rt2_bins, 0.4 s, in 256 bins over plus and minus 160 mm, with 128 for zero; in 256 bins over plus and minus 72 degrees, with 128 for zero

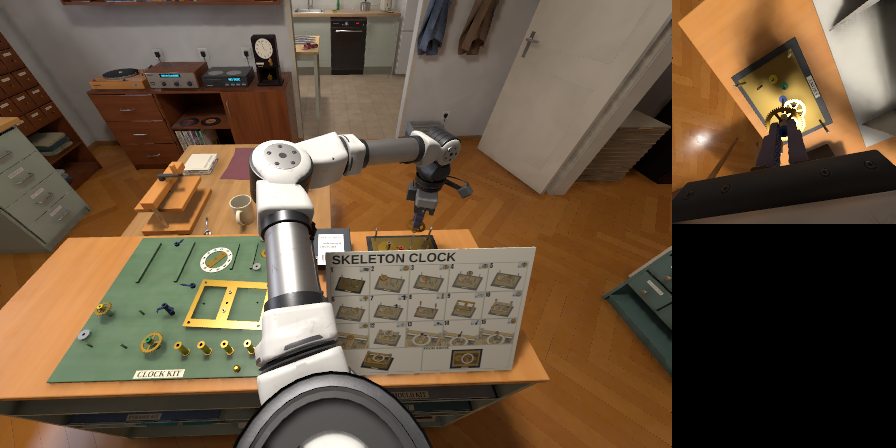R 753 -243 160, -1 0 -100, -96 27 1, 11. Base. Camera 251 -3 661, 70 -2 -71, -3 -100 0

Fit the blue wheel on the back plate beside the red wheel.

0 128 126 125 128 128 128 255 128 128 128
